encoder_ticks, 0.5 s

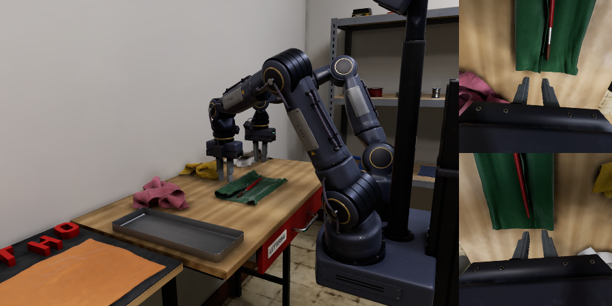R joints -13 28 5 89 -23 71 -65, 480 -139 880, 0 0 -100, 100 2 0, 22. L joints -19 27 -1 90 -20 71 -63, 472 126 880, -1 0 -100, -100 -2 1, 23. Torso joints 359. Base. Camera -106 1013 1219, 52 -82 -24, -85 -53 -3
1900,2361,2107,3059,1787,2859,1313,22,1826,2361,2033,3069,1825,2852,1333,23,359,0,0,2048

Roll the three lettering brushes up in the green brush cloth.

1913,2385,2099,3118,1778,2779,1330,22,1827,2389,2030,3130,1811,2761,1364,23,359,0,0,2048
